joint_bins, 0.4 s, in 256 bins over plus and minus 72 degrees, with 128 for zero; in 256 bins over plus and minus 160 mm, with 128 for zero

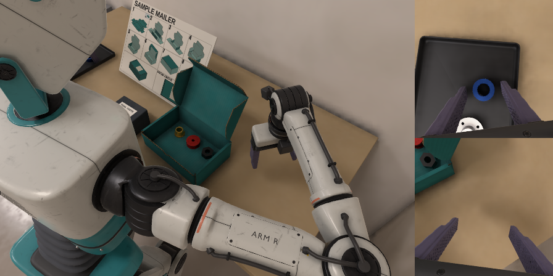R joints 72 84 -63 126 87 -91 1, 382 -364 141, 18 0 -98, 63 -76 11, 100. L joints 89 59 -109 51 105 -58 -8, 582 565 20, 28 1 -96, 3 -100 0, 66. Torso joints 313. Base. Camera -92 -424 790, 54 31 -78, 49 -87 0

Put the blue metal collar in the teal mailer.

128 128 128 128 128 128 128 199 128 128 128 128 128 128 128 61 128 128 128 128
